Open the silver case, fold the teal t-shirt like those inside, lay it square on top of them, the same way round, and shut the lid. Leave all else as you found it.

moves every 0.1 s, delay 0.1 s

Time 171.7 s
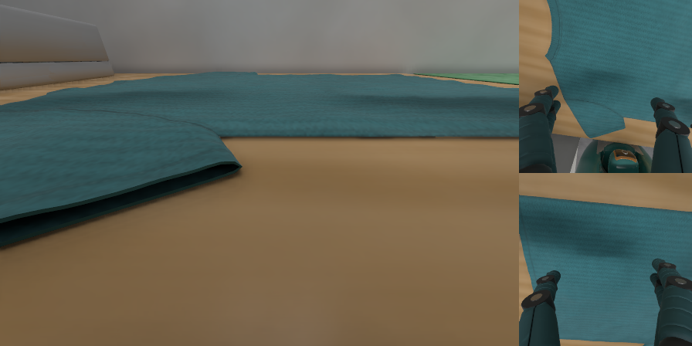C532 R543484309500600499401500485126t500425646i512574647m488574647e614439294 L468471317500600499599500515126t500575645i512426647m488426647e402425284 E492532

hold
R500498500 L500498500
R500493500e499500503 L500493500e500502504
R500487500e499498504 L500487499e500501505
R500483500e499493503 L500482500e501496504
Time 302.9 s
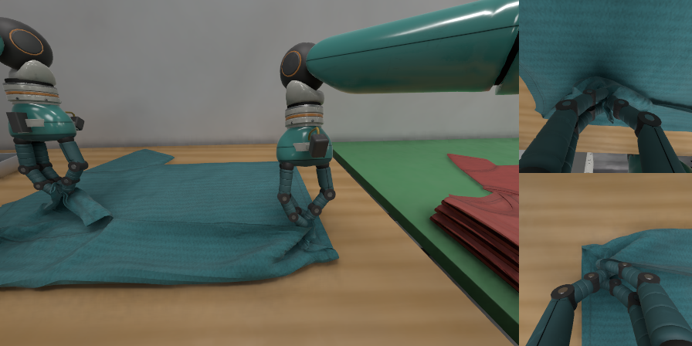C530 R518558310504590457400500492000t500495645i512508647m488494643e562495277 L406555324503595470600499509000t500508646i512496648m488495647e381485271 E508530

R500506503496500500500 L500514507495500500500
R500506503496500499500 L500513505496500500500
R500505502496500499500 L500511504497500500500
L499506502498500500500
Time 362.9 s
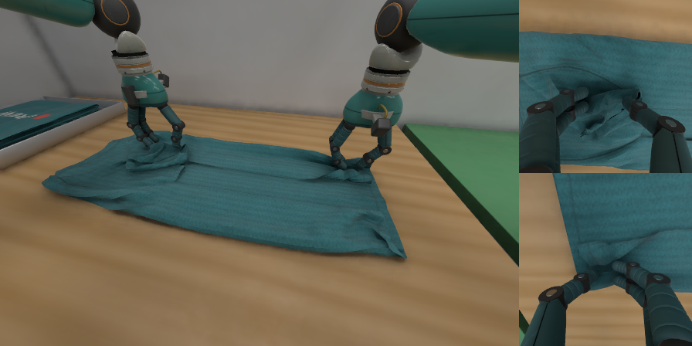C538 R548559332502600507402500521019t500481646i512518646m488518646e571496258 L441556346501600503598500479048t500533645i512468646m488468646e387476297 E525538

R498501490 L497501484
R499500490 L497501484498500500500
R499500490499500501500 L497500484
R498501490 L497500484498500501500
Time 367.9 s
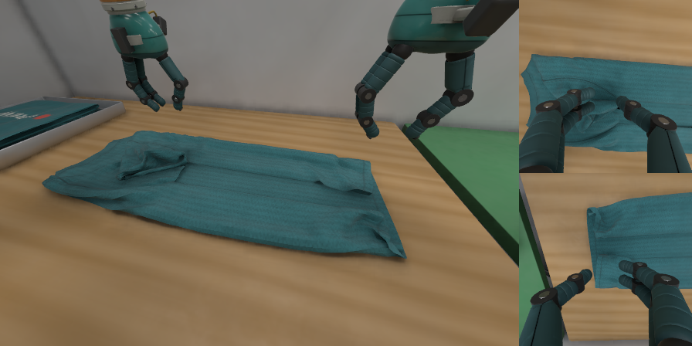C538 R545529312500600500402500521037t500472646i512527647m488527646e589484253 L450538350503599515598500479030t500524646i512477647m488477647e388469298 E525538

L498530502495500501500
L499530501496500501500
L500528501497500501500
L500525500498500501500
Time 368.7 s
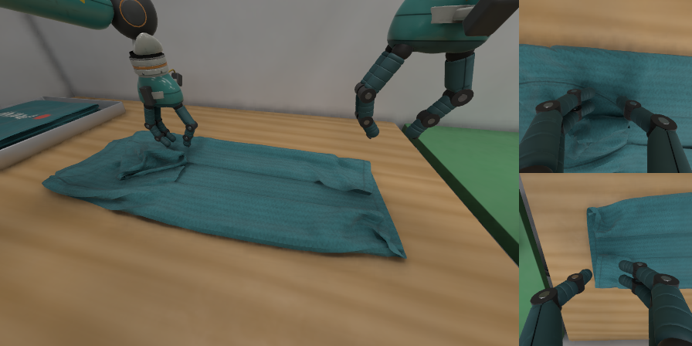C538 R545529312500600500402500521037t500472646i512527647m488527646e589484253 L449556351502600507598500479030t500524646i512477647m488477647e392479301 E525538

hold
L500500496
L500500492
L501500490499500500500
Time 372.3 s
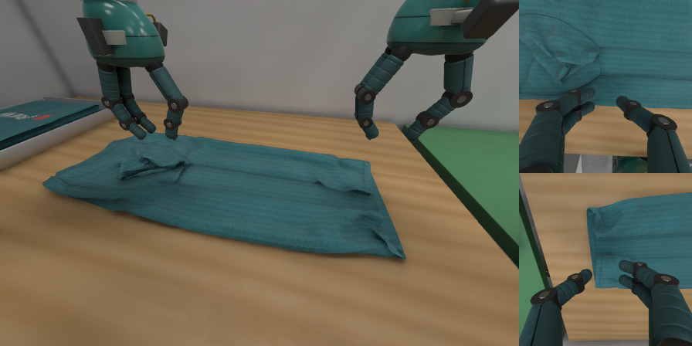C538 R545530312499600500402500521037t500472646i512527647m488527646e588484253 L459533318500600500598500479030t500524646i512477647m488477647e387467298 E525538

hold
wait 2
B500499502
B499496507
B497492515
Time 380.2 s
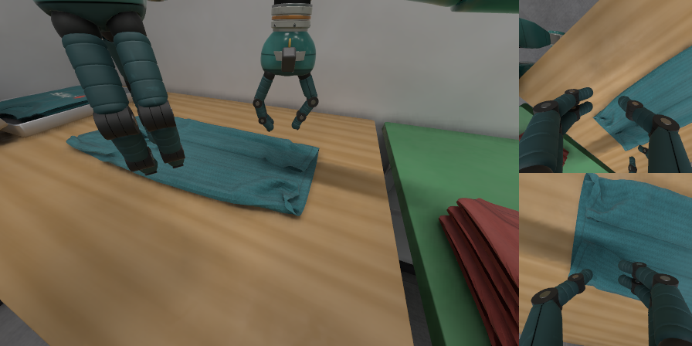C538 R512540342499600500400499508036t500473646i512526647m488526646e579491309 L479526291501600503448498585036t500527646i512474647m488474647e411475255 E478538

R515505508500508500500 L530513515501484498500
R515504509500507500500 L529513516501484499500
R515504508500507500500 L529514515501485499500
R515504507500507500500 L528514515502486499500
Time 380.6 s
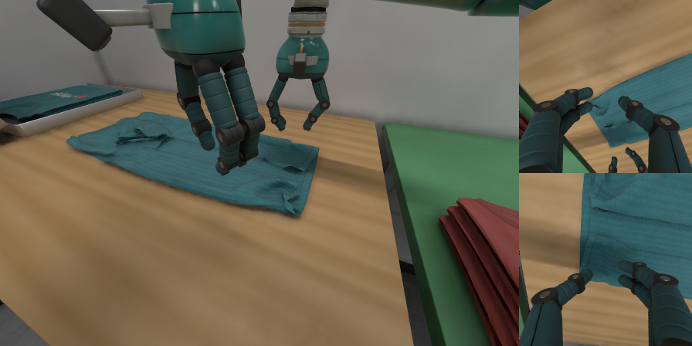C538 R518542345499600500402499519036t500473646i512526647m488526646e583491308 L491532298502600504429499570036t500527646i512474647m488474647e423478261 E478538

R514504507500507500500 L526515514501486499500
R513503507500506500500 L525515513501486499500
R512503507500505500500 L524515513501487498500
R512503506501505500500 L523514513501488498500
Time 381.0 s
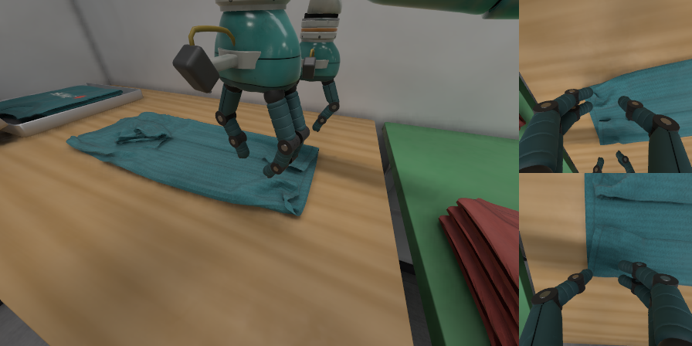C538 R525544349499600500404499529036t500473646i512526647m488526646e586492307 L503539305503600506415499552036t500527646i512474647m488474647e435482264 E478538

R511503506501505500500 L521514512501489499500
R510503505500505500500 L520513511502490500500
R509503505500505500500 L518512509501491499500
R508502504500504500500 L516510508501492499500
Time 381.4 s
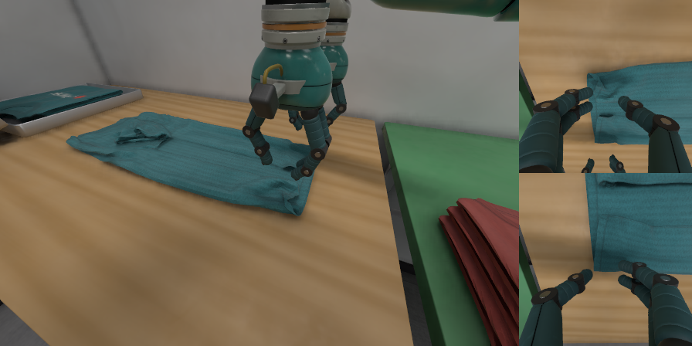C538 R528545351499600501406499535036t500473646i512526647m488526646e589492307 L511544309503600508409499541036t500527646i512474647m488474647e445484266 E478538

R505501502 L509506505
hold
L500500500
hold
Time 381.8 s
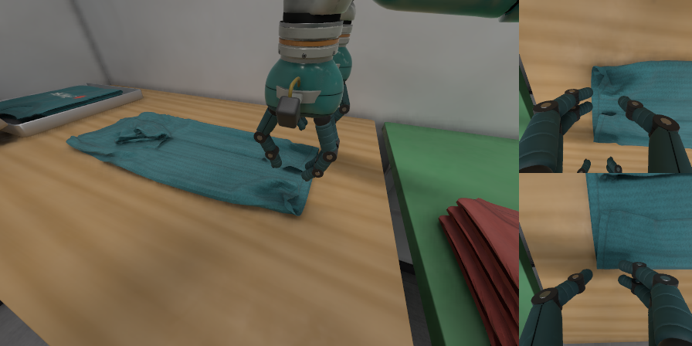C538 R530545352499600501407499537036t500473646i512526647m488526646e590492306 L513545311503600508407500537036t500527646i512474647m488474647e448485266 E478538

L500500500
hold
R500501500 L500501500
R500503500 L500502500
Re500497501 L500502500
hold
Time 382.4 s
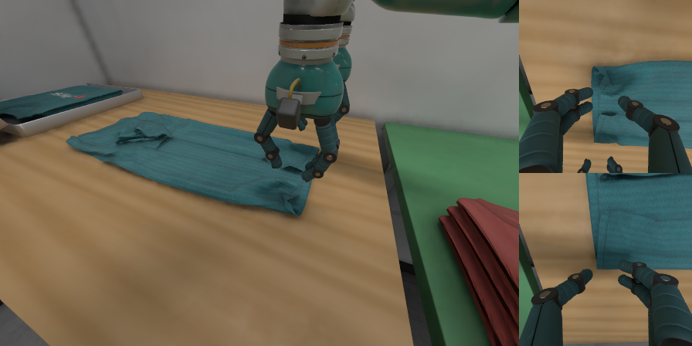C538 R530546352499600501407499537036t500473646i512526647m488526646e590492306 L513546311503600508407500537036t500527646i512474647m488474647e448485266 E478538

hold
hold
R498506499 L499505500
R498511499 L499511501499500500500
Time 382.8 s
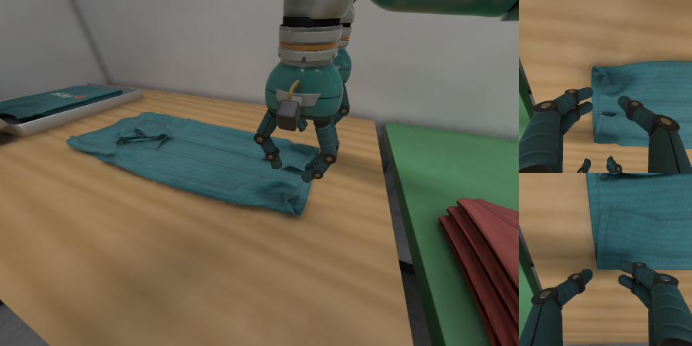C538 R530546352499600501407499537036t500473646i512526647m488526646e590492306 L513546311503600509407500537036t500527646i512474647m488474647e448486265 E478538

R498516499 L499516502
R498517500500500499500 L499517502498499500500
R497518499 L499518501
R496517499 L499518501499500501500
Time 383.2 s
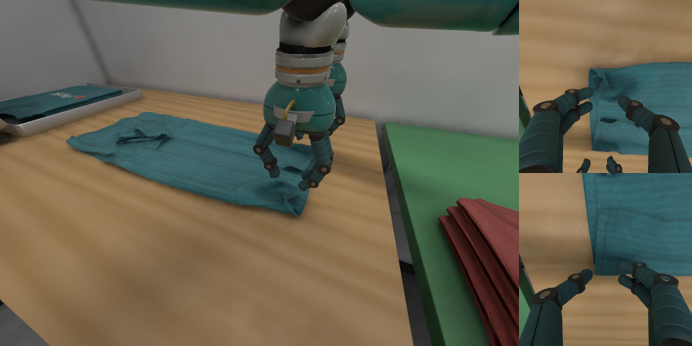C538 R529553351500600500407500537036t500473646i512526647m488526646e588495306 L513553311503600506407500536036t500527646i512474647m488474647e450489265 E478538

R497516500 L499516501499500501500
R498513500 L499513501
R499507499 L499507501
hold
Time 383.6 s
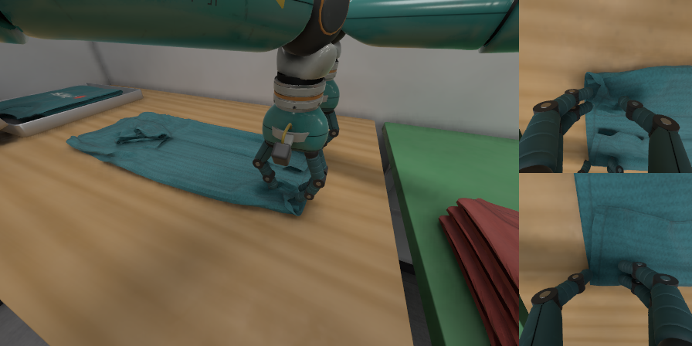C538 R527559351500600500407500537036t500473646i512526647m488526646e587498305 L512559312502600505407500536036t500527646i512474647m488474647e452492264 E478538

R500500500 L500500500
hold
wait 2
R500502500 L500501500
R500503500 L500503500
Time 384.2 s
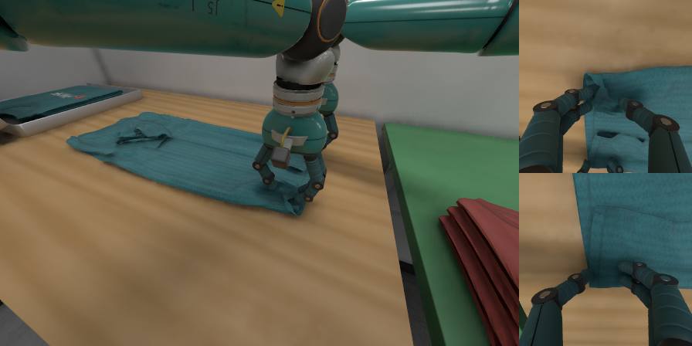C538 R527559351500600501407500537036t500473646i512526647m488526646e587498305 L512559312502600505407500536036t500527646i512474647m488474647e452492264 E478538

R500504500499500500500 L500504500
R500503500 L500503500
R500503500 L500503500
R500503500 L500503500
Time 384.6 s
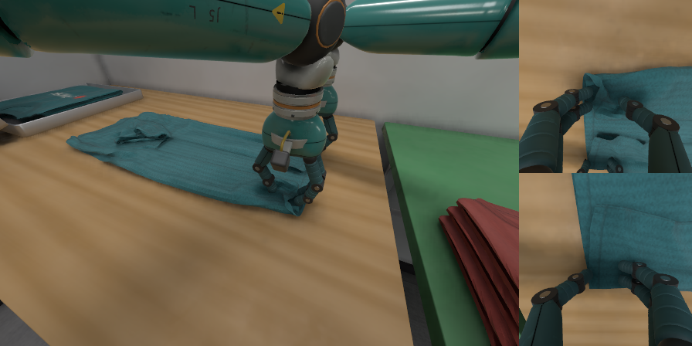C538 R527561351500600500407500537036t500473646i512526647m488526646e586498305 L512561312502600505407500536036t500527646i512474647m488474647e452492264 E478538

R500503500 L500503500
R500503500 L500503500
R500503500 L500503500
R500504500 L500503500
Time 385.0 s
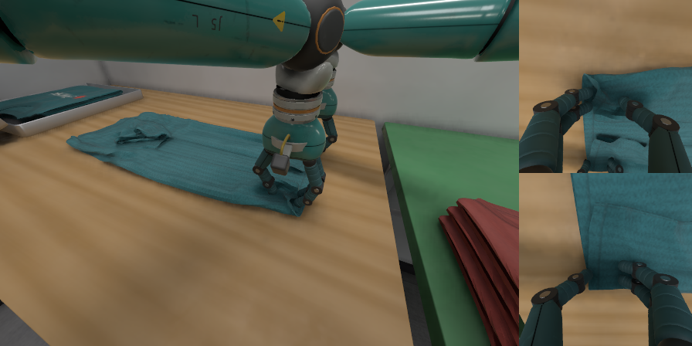C538 R527562351500600500407500537036t500473646i512526646m488526646e586499305 L512562312502600505407500536036t500527646i512474647m488474647e452493264 E478538

L500503500
Rm500501501 L500503500i500499500
hold
Ri500501501
hold
Rm500502501
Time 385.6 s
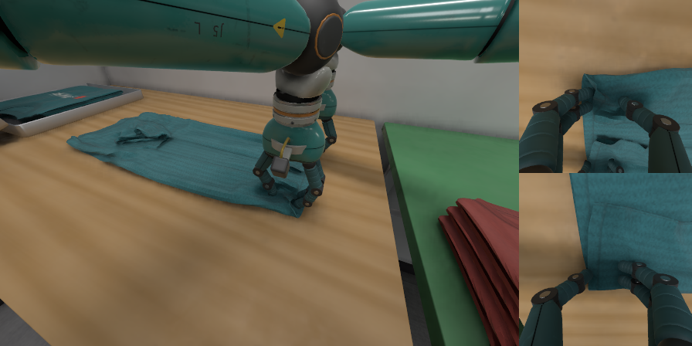C538 R527562351499600500407499537035t500473646i512526647m488525647e586499305 L513562312502600505407500536036t500527645i512475646m488474647e452493264 E478538

hold
Lt500501500i500498501
Ri500502501
Rm500503501
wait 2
Rt500505500i500495500m500495500 L499503501t500495500i500504501m500505500
R499503501 L498502501
R498503501t500505500i500495500m500495500 L497502501m500505500
R498503501t500505500i500495500m500495500 Lt500495500i500505500m500505500
Rt500505500i500495500m500495500 L497502501t500495500i500506500m500505500
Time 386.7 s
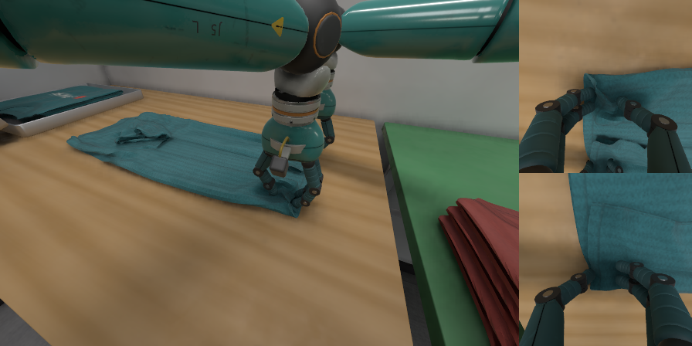C538 R527562351499600500407499537026t500478646i512521646m488521647e585499305 L512562312502600505407500536028t500523645i512477647m488479647e452493264 E478538

R499502501t500505500m500495500 L497502502t500495500m500505500
R499503501t500505500i500495500m500495500 L497503502t500495500i500505500m500506500
R498503501t500505500m500495500 L497502501t500495500i500505500m500506500
Rt500506500i500496500m500495500 L497502501t500495500i500505500m500506500
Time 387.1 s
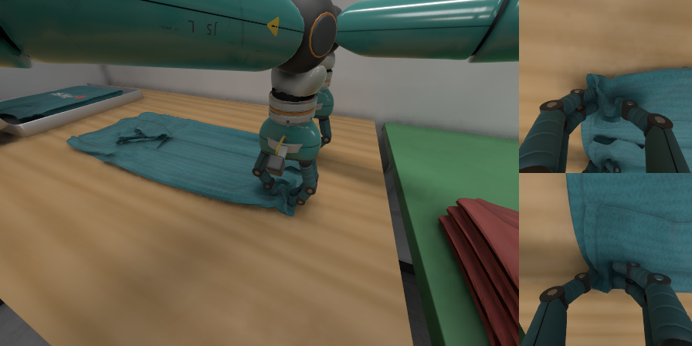C538 R525562352499600500407499537015t500484646i512516646m488515647e584499306 L511562313502600505407500536017t500518646i512483647m488486647e451493264 E478538

R499503501t500506500i500496500m500495500 L497503501t500495500i500505500m500506500
R499503501t500506500i500496501m500495500 L497503502t500494500i500505500m500506500
R499503501t500506500i500496501m500495500 L497503501t500494500i500506500m500506500
R498503501t500507499i500495500m500494500 L497502501t500494500i500506500m500507500
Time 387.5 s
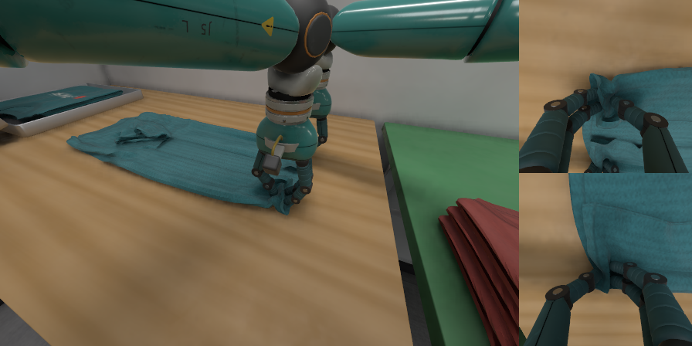C538 R525562352500600500407500537007t500488647i512513647m488512647e583499306 L510562313502600505407500536008t500513646i512487647m488491648e451493264 E478538

Rt500502499i500494500m500494500 L497503501t500498499i500506499m500507499
R499504500i500493499m500493499 Li500507499m500508499
R499504500i500493499m500497499 L498503501i500507499m500504498
R500503500i500495499
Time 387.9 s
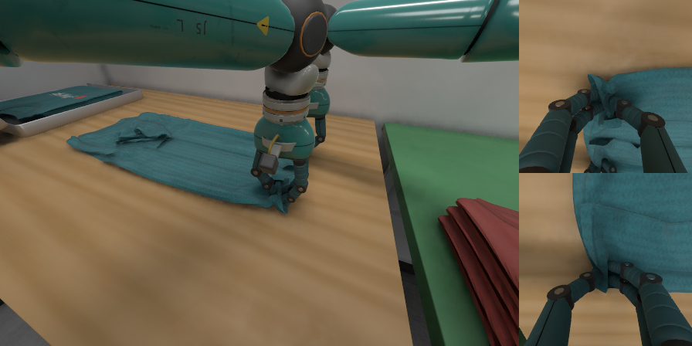C538 R524562353500600500407500537006t500486647i512510647m488509648e582499306 L509562313502600505407500536004t500513646i512491647m488494648e450493264 E478538

Rt500515494i500491496m500490496 Lt500498499i500506499
Rt500526486i500482491m500481491 Li500504499
Rt500535479i500475486m500474486 L499502501t500488495i500509496m500511496
R500503500t500533479 Lt500477489i500517491m500519491
Ri500476487 Lt500469481i500524486m500526485
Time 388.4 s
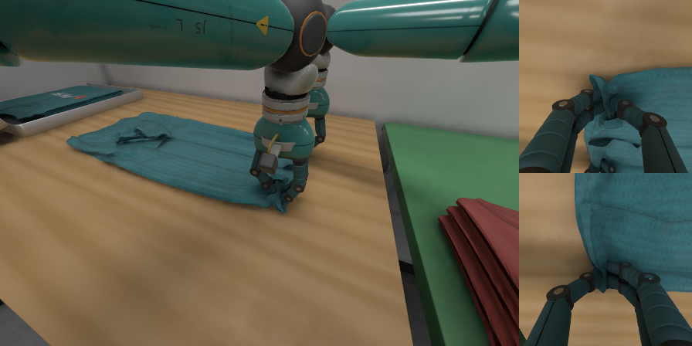C538 R524562353500600500407500537002t500488646i512508647m488507647e582499306 L509562313502600505407500536001t500512645i512494647m488494647e450493264 E478538

hold
L499503500t500471482
hold
hold
R500504500
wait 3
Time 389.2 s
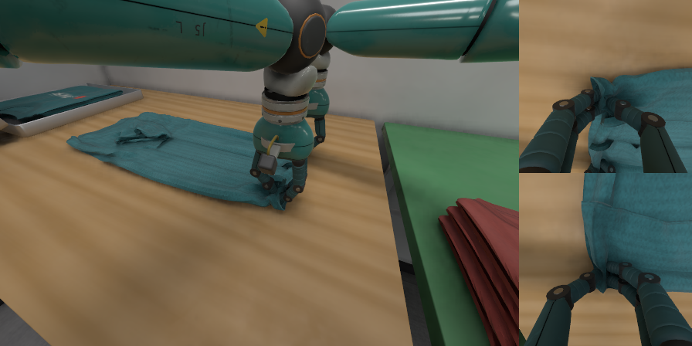C538 R524562353500600500407500537002t500488646i512508647m488507647e582499306 L509562313502600505407500536000t500509644i512495646m488495647e450493264 E478538

hold
hold
hold
hold
hold
hold
Lt500473484
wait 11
R499498500 L499497501
R499492500 L499491501
R498486501 L498486501
R497483501 L497483501499501500500
R496482501 L496481501
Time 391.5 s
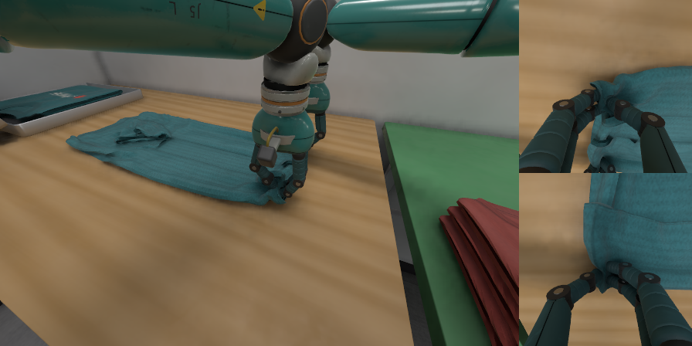C538 R523558353500600500407500537002t500488646i512508647m488507647e582497307 L508558313502600505407500537000t500509644i512495646m488495647e448490264 E478538

R496481502 L496480502
R495480502 L495480502
R494479502 L494479503
R492479503 L493478503
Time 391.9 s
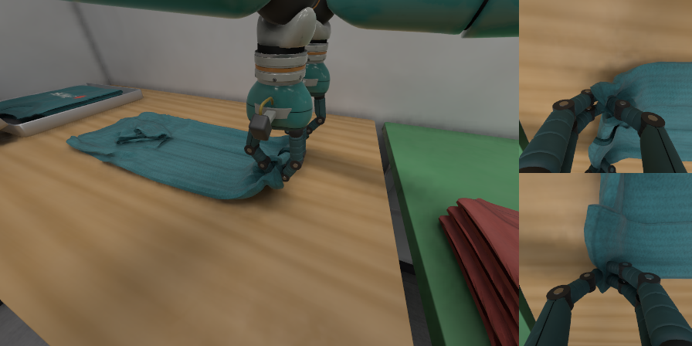C538 R521549353500600500407500537002t500488646i512508647m488507647e581493308 L506549314502600505407500537000t500509644i512495646m488495647e446486265 E478538

R491479503 L491478503
R491479503 L490479504
R490480504500501499500 L490479504
R489480505 L489480504
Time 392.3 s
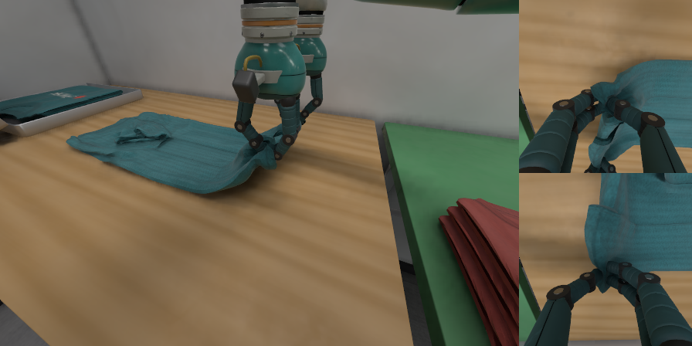C538 R517538355500600500407500537002t500488646i512508647m488507647e576489311 L502538316502600505407500537000t500509644i512495646m488495647e442480266 E478538

R488481505 L489481505
R488482505 L488482505
R488484505 L488483505
R488485505 L488485505
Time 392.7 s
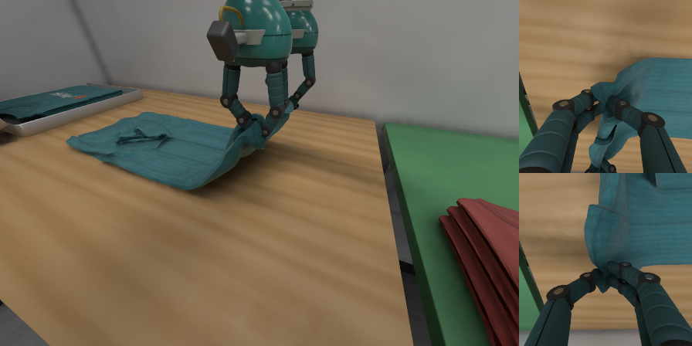C538 R512530357501600500407501537002t500488646i512508647m488507647e570484312 L497530318502600504407500537000t500509644i512495646m488495647e439476266 E478538

R489487504 L488486505
R490489504 L490488504
R492491503 L491490503
R495495502 L495495502
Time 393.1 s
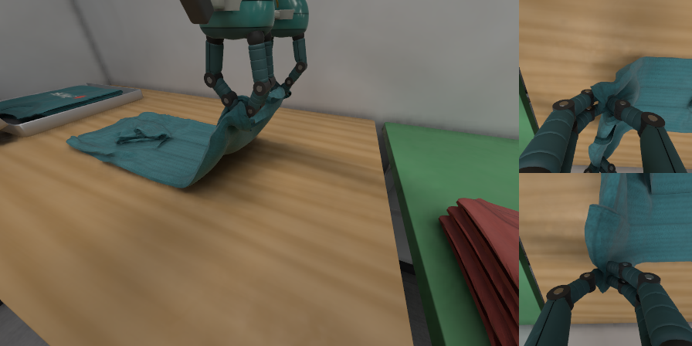C538 R508525359501600500407501537002t500488646i512508647m488507647e565481313 L492525320502600504407500537000t500509644i512495646m488495647e437473266 E478538

R498498501
hold
hold
hold
hold
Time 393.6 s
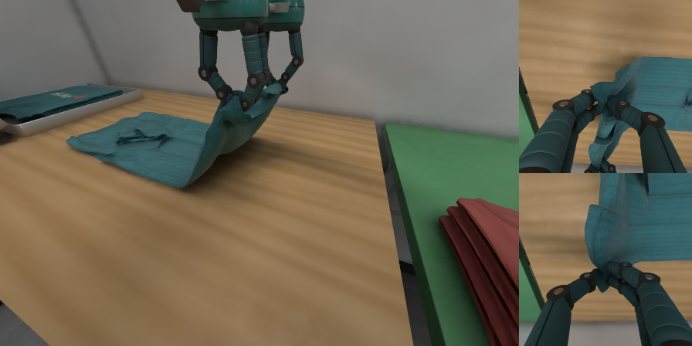C538 R507525359501600500407501537002t500488646i512508647m488507647e564480313 L492525320502600504407500537000t500509644i512495646m488495647e437473266 E478538

R500501500
R500501501 L500501500
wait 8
B501501500
B504504500
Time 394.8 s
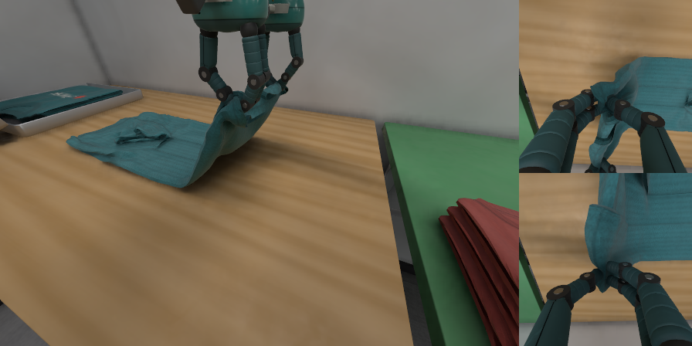C538 R507525359501600500407500537002t500488646i512508647m488507647e564481313 L492525320502600504407500537000t500509644i512495646m488495647e437473266 E478538

B508508500
B512512500
B517516500
B521521500
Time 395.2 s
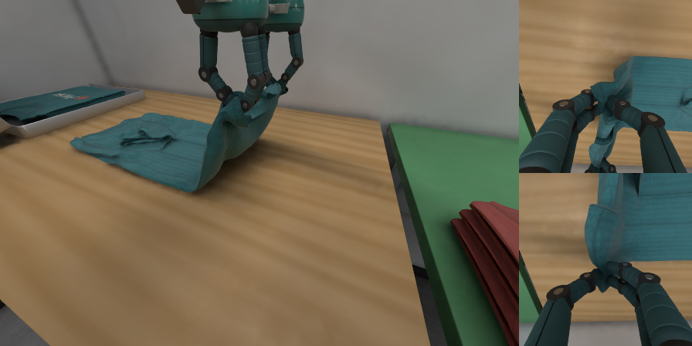C538 R507525359501600500407500537002t500488646i512508647m488507647e563481313 L492525320502600504407500537000t500509644i512495646m488495647e436473266 E478538

B525524500
B528527500
B531530500
B534533500
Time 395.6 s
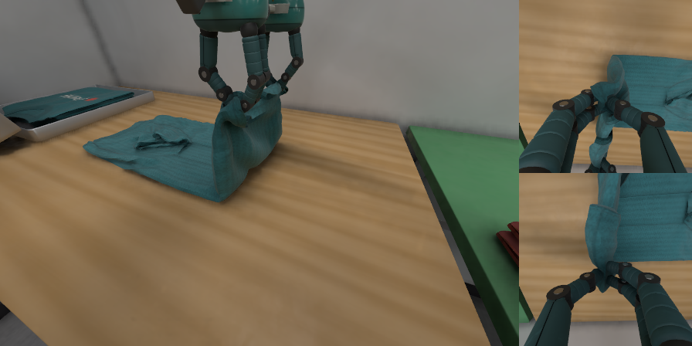C538 R507525359501600500407500537002t500488646i512508647m488507647e566481312 L492525320502600504407500537000t500509644i512495646m488495647e439473265 E478538

B536535500
B538537501
B538538501
B539538500
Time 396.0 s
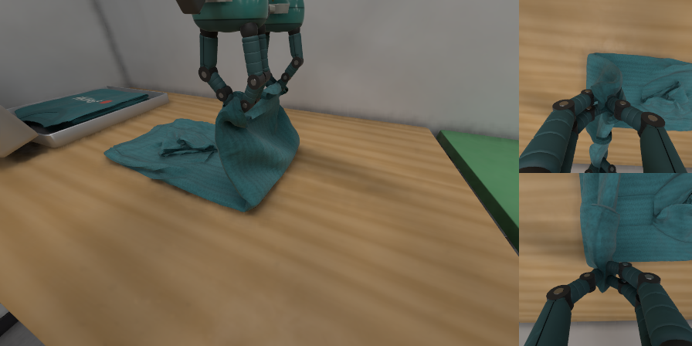C538 R507525359501600500407501537002t500488646i512508647m488507647e566481312 L492525320502600504407500537000t500509644i512495646m488495647e439473264 E478538

B539538500
B539538500
R500501500 B538537500
B537536500
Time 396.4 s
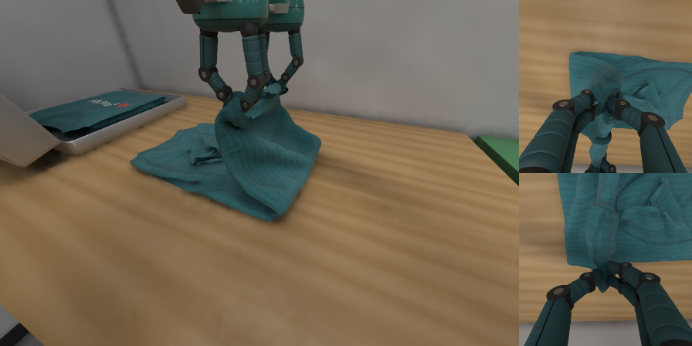C538 R507525359501600500407501537002t500488646i512508647m488507647e566481312 L492525320502600504407500537000t500509644i512495646m488495647e439473264 E478538

B535534500
B532532500
B529529501
B526526501
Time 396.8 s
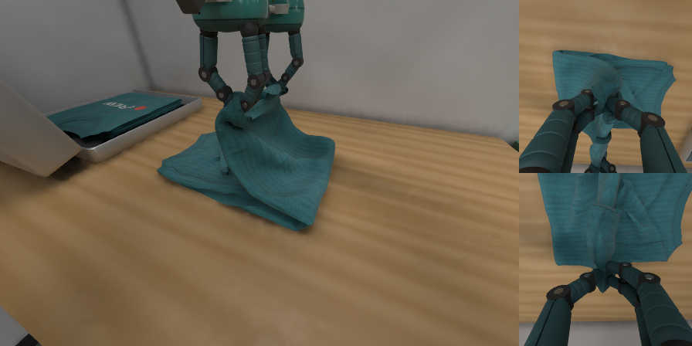C538 R507525359501600500407501537002t500488646i512508647m488507647e566481312 L492525320502600504407500537000t500509644i512495646m488495647e439473265 E478538

B523522500
B519518500
B515514500
B511510500
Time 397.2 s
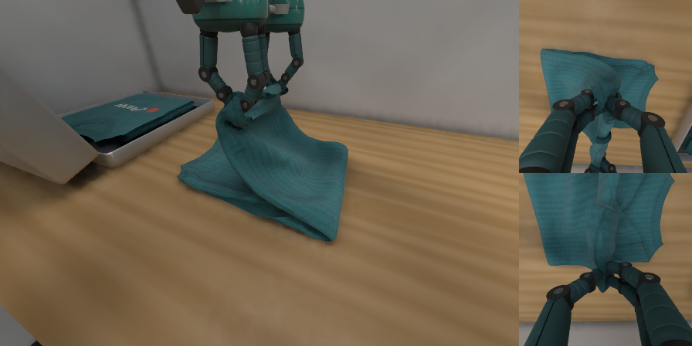C538 R507525359501600500407501537002t500488646i512508647m488507647e565481313 L492525320502600504407501537000t500509644i512495646m488495647e438473265 E478538

B506506500
hold
hold
hold
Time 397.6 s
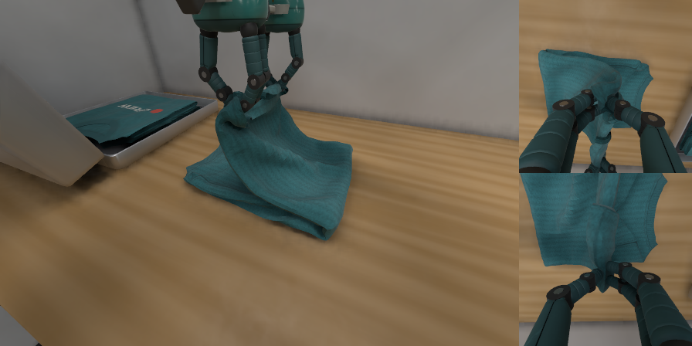C538 R507525359501600500407501537002t500488646i512508647m488507647e563481313 L492525320502600504407500537000t500509644i512495646m488495647e436473266 E478538

hold
hold
hold
hold
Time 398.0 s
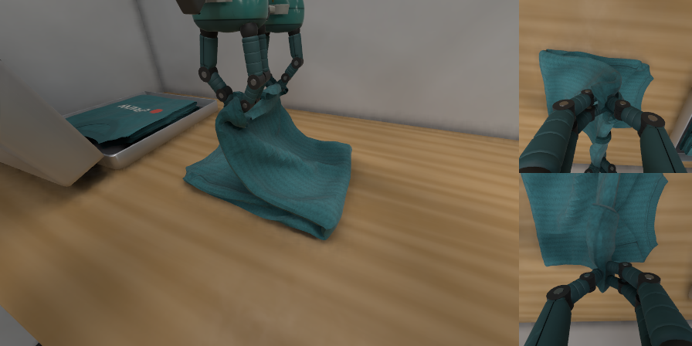C538 R507525359501600500407501537002t500488646i512508647m488507647e564481313 L492525320502600504407500537000t500509644i512495646m488495647e437473266 E478538

hold
E495504
E489508
E486510
hold
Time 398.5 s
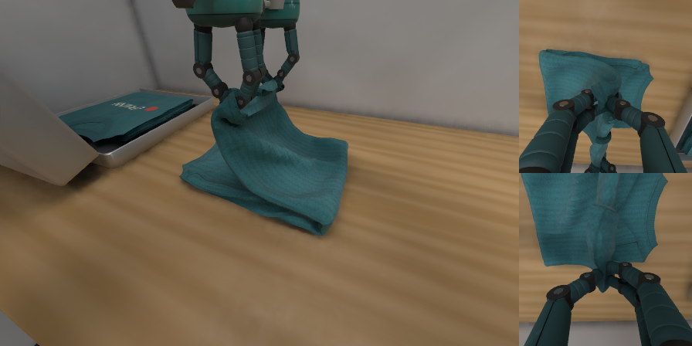C540 R503525359501600500406501534002t500488646i512508647m488507647e561480315 L489524320502600504406500534000t500509644i512495646m488495647e435472264 E476539

hold
hold
hold
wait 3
R497502501 L497502501
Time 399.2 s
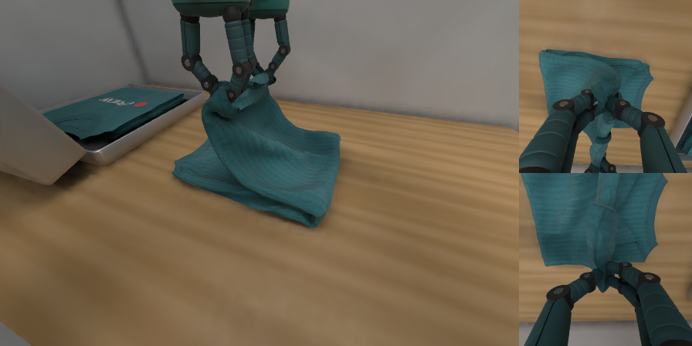C540 R500524360501600500405501533002t500488646i512508647m488507647e559480316 L487524320502600504405500532000t500509644i512495646m488495647e435472262 E475540

R494504502 L495504502
R492506502 L493507502
R492509503 L492509503
R492511503 L491512503501500500500
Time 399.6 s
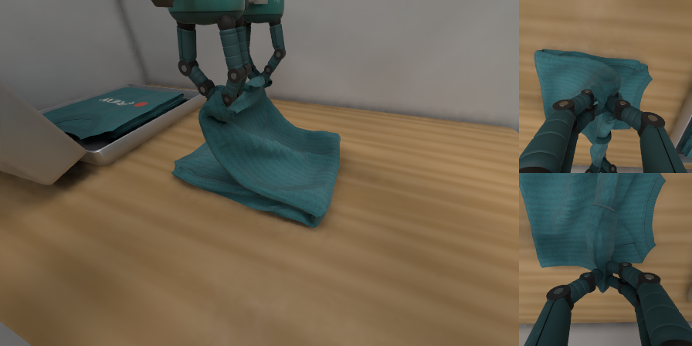C540 R497527360501600500405501533002t500488646i512508647m488507647e556480316 L484527321502600504405500532000t500509644i512495646m488495647e434473262 E475540

R491512503501500501500 L491513503
R490514503 L491514502
R491515503 L492515503500500501500
R491516503 L492516503
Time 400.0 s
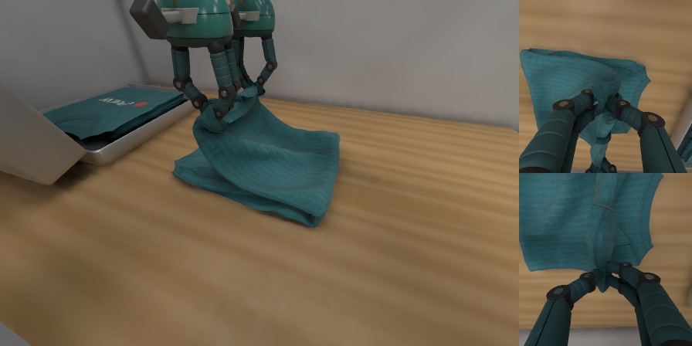C540 R493534362500600501405500533002t500488646i512508647m488507647e551483315 L480534322501600505405500532000t500509644i512495646m488495647e432476261 E475540

R492516504 L493516502
R492517503 L493517502
R493516502 L493517502
R493517502 L494517502
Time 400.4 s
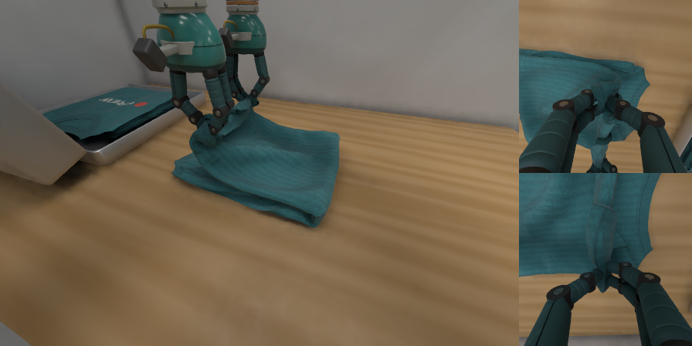C540 R490540363500600501405499533002t500488646i512508647m488507647e546485314 L478540323501600505405500532000t500509644i512495646m488495647e431480260 E475540

R494517503 L495516502
R494516503 L495516501
R495515502 L495516501
R496514501 L496515501
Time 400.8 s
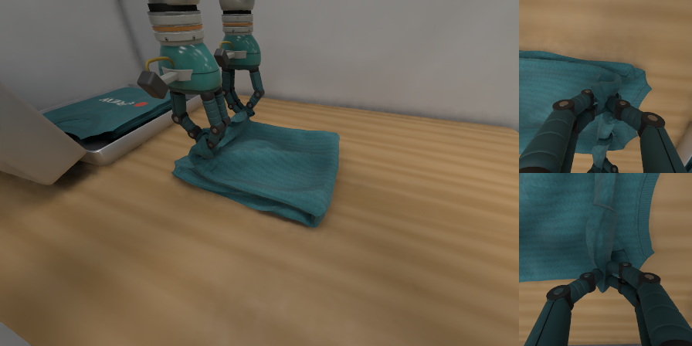C540 R487547364500600501406499533002t500488646i512508647m488507647e541487312 L475547323501600505405500532000t500509644i512495646m488495647e431484260 E475540

R497514501 L497513501
R497512501 L498511501
R497510500 L498510500
hold
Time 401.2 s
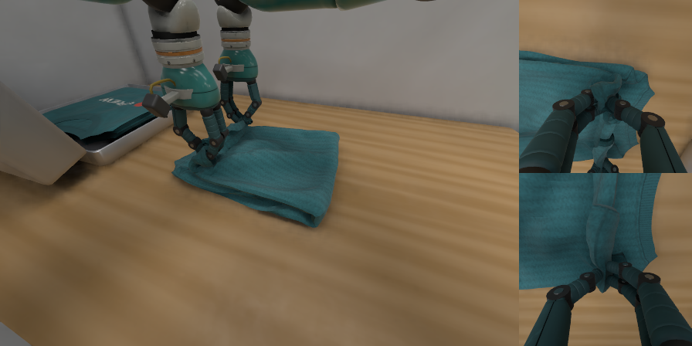C540 R486552364500600501406499533002t500488646i512508647m488507647e538488311 L474553324501600505405500532000t500509644i512495646m488495647e431486259 E475540

R500502500
hold
L500500500
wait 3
R500499500
hold
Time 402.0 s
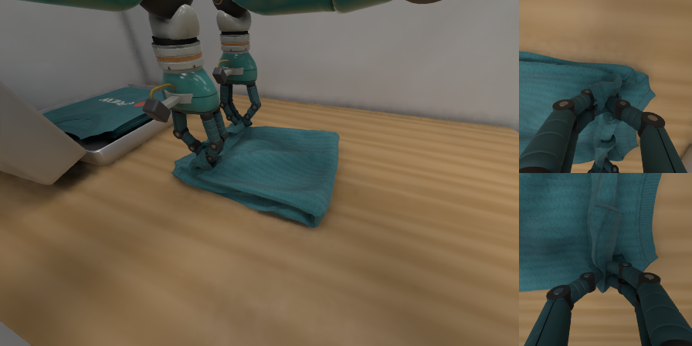C540 R486552364500600501406499533002t500488646i512508647m488507647e538489311 L474553324501600505405500532000t500509644i512495646m488495647e431486259 E475540

hold
hold
R499500500t500528483i500481489m500480489 L499500501t500478487i500518490m500520489
R498500500t500507494i500500497m500500497 L498500501t500498497i500499498m500499497
R497501501t500482499i500522500m500523500 L497500501501500501500t500521501i500476500m500477500
